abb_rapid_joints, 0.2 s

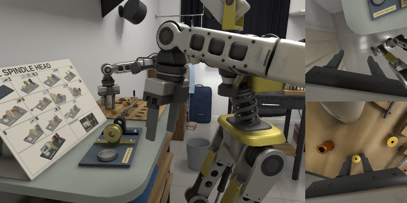R joints 70 51 -73 64 -102 86 83, 527 -403 885, 0 0 -100, -95 -31 0, 29. L joints 80 81 -67 127 -89 95 2, 353 320 1030, 15 0 -99, -68 -72 -10, 72. Torso joints 428. Base. Camera 427 793 1229, -11 -96 -26, -99 12 -2
T_ROB_R: MoveAbsJ [70.0,51.0,-72.7,64.0,-101.9,86.0,83.4], vmax, fine, tool0;
T_ROB_R: g_MoveTo 29.3;
T_ROB_L: MoveAbsJ [79.7,80.9,-66.7,127.5,-89.3,95.4,2.2], vmax, fine, tool0;
T_ROB_L: g_MoveTo 72.1;
Set_torso [428.0];
Set_base [0.0,0.0,0.0];

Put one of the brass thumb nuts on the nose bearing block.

T_ROB_R: MoveAbsJ [70.1,51.0,-72.7,64.1,-101.9,86.1,83.4], vmax, fine, tool0;
T_ROB_R: g_MoveTo 13.5;
